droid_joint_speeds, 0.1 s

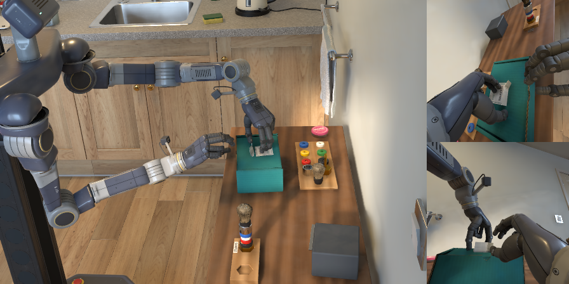R joints -80 19 52 83 37 28 -30, 566 68 115, 91 36 -22, 34 -33 88, 24, tips 15 27 125, 24 66 125, 6 66 125, -10 40 66, -21 39 60. L joints 25 79 -68 57 80 -70 -21, 651 114 96, -2 4 -100, -67 74 4, 51, tips 15 -14 124, 24 -81 126, 6 -78 125, -10 -40 66, -22 -39 60. Torso joints 501. Base. Camera 750 -1476 1000, -13 86 -49, 99 11 -7

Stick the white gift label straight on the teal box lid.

[0.04, -0.04, -0.02, -0.01, -0.02, 0.01, 0.06, 0.75, 0.000, 0.000, 0.000, 0.000, 0.000, 0.000, 0.000, 0.000, 0.000, 0.000, 0.000, 0.000, 0.000, 0.000, 0.000, 0.00, 0.01, 0.01, 0.00, 0.00, -0.01, 0.01, 0.47, 0.000, 0.000, 0.000, 0.000, 0.000, 0.000, 0.000, 0.000, 0.000, 0.000, 0.000, 0.000, 0.000, 0.000, 0.000, 0.000, 0.000, 0.000, 0.00]
